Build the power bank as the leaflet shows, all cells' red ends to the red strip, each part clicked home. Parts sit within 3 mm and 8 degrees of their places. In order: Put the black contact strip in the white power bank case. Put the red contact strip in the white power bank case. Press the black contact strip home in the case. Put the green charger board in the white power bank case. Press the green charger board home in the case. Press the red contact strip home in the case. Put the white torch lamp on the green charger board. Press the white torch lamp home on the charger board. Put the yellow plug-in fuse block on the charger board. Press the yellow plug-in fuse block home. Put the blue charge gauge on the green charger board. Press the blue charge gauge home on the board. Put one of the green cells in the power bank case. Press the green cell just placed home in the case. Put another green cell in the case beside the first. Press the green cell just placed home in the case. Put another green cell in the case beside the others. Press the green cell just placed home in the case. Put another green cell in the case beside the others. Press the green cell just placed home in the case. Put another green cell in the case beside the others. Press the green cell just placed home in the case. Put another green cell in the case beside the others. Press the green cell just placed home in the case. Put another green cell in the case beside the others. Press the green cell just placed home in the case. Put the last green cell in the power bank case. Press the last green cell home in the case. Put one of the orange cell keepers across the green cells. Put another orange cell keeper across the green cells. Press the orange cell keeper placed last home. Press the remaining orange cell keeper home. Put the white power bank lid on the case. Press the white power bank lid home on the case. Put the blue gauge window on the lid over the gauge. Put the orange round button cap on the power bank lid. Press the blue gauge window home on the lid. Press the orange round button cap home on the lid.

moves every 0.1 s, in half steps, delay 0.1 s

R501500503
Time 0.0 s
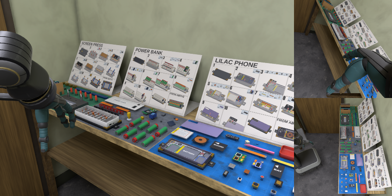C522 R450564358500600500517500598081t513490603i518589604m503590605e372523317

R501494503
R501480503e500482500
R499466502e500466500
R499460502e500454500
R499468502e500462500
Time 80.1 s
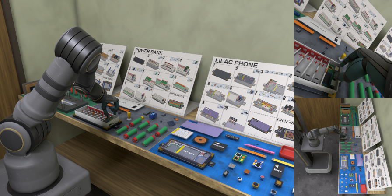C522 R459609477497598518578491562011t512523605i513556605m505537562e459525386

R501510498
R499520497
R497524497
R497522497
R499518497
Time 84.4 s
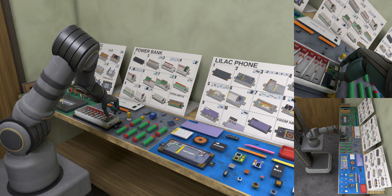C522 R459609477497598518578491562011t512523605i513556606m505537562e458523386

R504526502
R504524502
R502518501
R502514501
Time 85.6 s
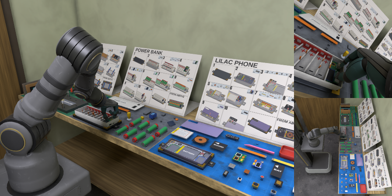C522 R458613476497598518578492562011t512523605i513555605m505537562e459525388

R508474506i500501500
hold
hold
hold
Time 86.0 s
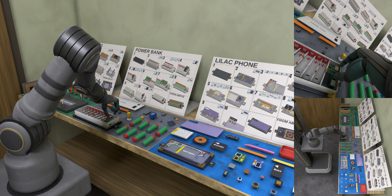C522 R459609477497598517578492562011t512523605i513556605m505537562e459524386

hold
R522494509496468498500
R542488518492438499500
R560486523493418497500
R561486526495414496500e563564459
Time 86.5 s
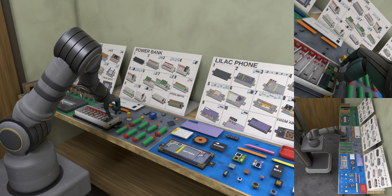C522 R461609478495599514568493573011t512523605i513556605m505537562e460525383

R563488527496412494500e588606466
R566490528495410491500e600642479
R566496528495404491500
R564502527495400491500
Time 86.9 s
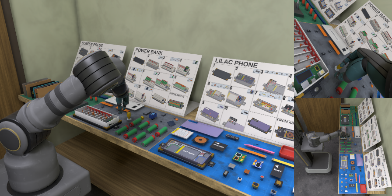C522 R472606482492599507525495597011t512523605i513556605m505537562e473540377

R564508527496398490500
R563510527498396490500
R563512527500398489500e505578611
R561514526502404490500e489558623
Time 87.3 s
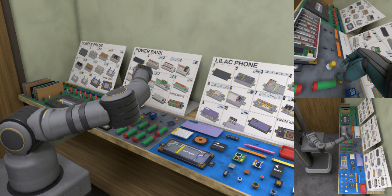C522 R483607487495600500468498595011t512523605i513556605m505537562e482562386

R548514520501424492500
R528510512502454494500
hold
hold
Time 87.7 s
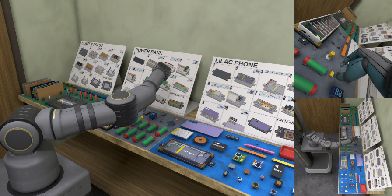C522 R491609491499600500428499570011t512523605i513556605m505537562e480570404

R503498499
hold
hold
hold
R500496500500532500500t500502500
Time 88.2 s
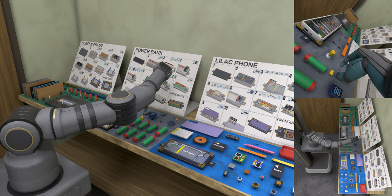C522 R492609491500600501427499568011t512523605i513556605m505537562e480570405

R500496500500566500500t501512497i501490498m500500499
R501494498500592500500t500502500i500499500m501500500
R501496498500600500500t501509497i501492498m500500499e507450418
R500498500502602501500t500496501i500503501m500500501
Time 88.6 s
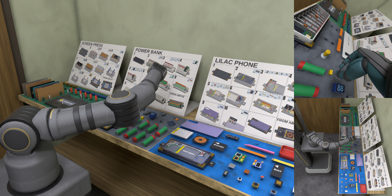C522 R492608491500600500456500590003t513529604i513552604m506537562e482567396

R498500499502602501500
R498502499502602501500e469398480
R498506499502602501500
R500512500502602501500
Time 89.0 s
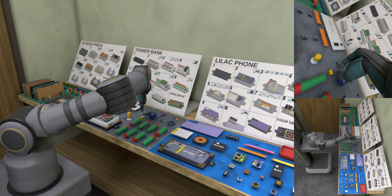C522 R492609491501600499514501599006t513526604i513553605m505537563e480553388

R499516502502598501500e447416547
R501512503504570502500e462450538
Re482478523
R502500501502514501500
